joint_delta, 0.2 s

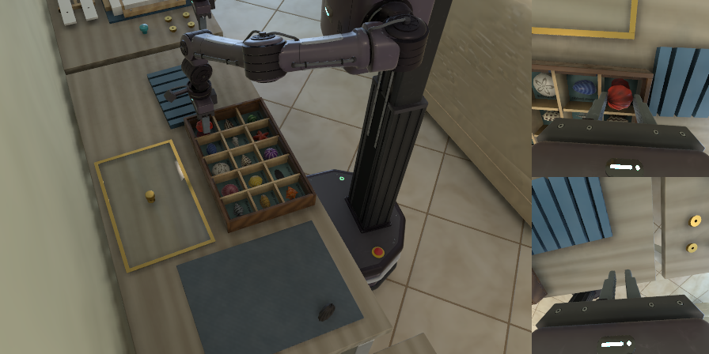R joints 97 80 -110 103 -77 -2 -67, 410 -423 132, 0 0 -100, 0 -100 0, 16. L joints 87 -9 -117 62 -65 9 -12, 490 -75 56, 0 0 -100, 8 -100 0, 47. Torso joints 797. Base. Camera 631 1038 1198, -18 -59 -79, -96 28 0

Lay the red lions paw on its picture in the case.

L494497496493504499497499 B500500500
